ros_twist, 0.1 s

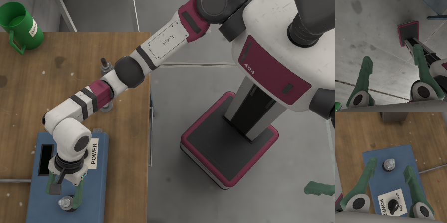R 684 -175 165, 61 21 -76, 32 -95 0, 68. L 272 287 368, 0 0 -100, 0 -100 0, 100. Camera 516 66 1050, -21 -23 -95, -71 70 -1

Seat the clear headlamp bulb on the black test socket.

right_twist: {linear: {x: -0.085, y: -0.031, z: 0.162}, angular: {x: 0.00, y: 0.00, z: 0.00}}
right_gripper: {position: 0.071}
left_twist: {linear: {x: -0.001, y: 0.000, z: 0.000}, angular: {x: 0.00, y: 0.00, z: 0.00}}
left_gripper: {position: 0.100}
